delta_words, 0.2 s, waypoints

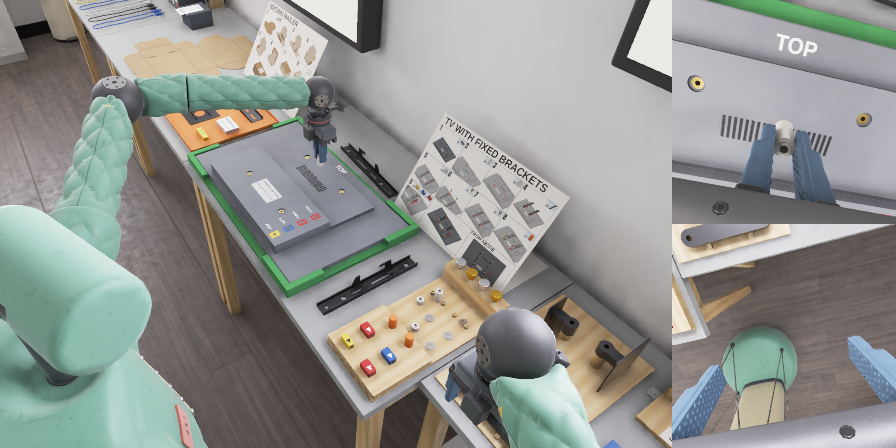R 210 729 335, 0 100 0, 54 0 -84, 110. L -46 916 1240, 1 100 -1, 54 -1 -84, 17. Camera 1019, 0 69 72, 100 0 0

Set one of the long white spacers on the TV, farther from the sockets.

R right 0 tipaway 0 L left 24 away 48 tipaway 0 close 7
